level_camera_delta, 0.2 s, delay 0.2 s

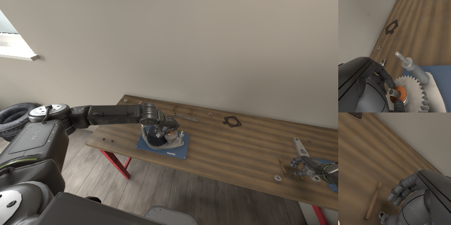R 566 557 182, 0 100 0, 42 0 91, 22, tips 13 22 105, 20 56 106, 5 56 105, -8 34 56, -18 33 50. L 8 504 345, -1 100 0, -86 0 -51, 12, tips 14 -21 91, 15 -55 92, 5 -37 57, -8 -34 51, -18 -34 46. Base. Camera 1426, 0 72 69, 100 0 0

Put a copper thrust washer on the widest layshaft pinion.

R506514498500500500501t500500500i500500500m500500500r500500500l500500500 L500486502500500500508t499507500i499493500m500501503r500500502l500501502 B500500500
